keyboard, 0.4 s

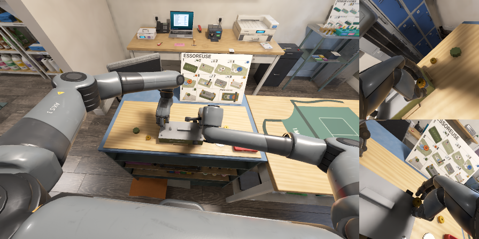R 113 559 396, -1 100 -1, 12 1 99, 32, tips 17 22 123, 26 71 125, 6 71 125, -13 41 66. L -89 559 414, 1 100 0, 19 0 98, 33, tips 17 -22 123, 26 -72 125, 6 -72 125, -13 -40 66. Base. Head 6 53. Camera 644, 0 80 60, 100 0 0

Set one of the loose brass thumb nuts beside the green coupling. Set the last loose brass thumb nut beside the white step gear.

R> w1 e16 L> s1 e17
